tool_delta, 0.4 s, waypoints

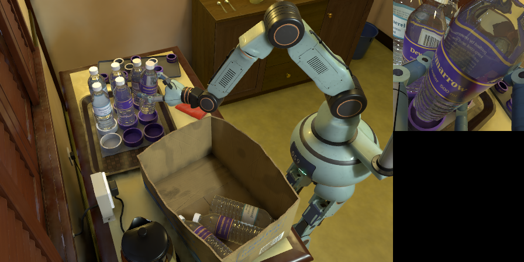R -175 869 1027, -91 15 38, 40 8 91, 69, tips 0 -40 152, 27 24 147, -41 30 147. Base. Camera 1021, 0 73 69, 100 0 0

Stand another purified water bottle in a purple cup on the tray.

R496498507497494498485t500518497i498491498m508487498
